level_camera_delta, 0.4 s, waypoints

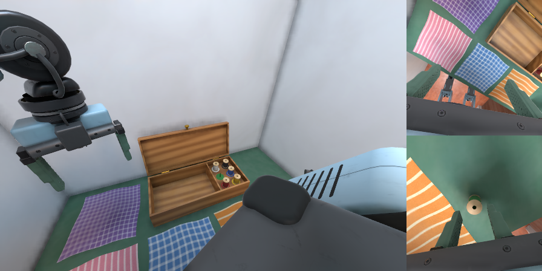R 386 541 284, 0 100 7, 100 0 1, 44. L -223 211 202, 0 100 0, 74 0 67, 110. Base. Head -42 33. Camera 616, 0 55 84, 100 0 0

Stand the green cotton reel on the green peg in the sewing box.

R500551501499501499500 L500500500
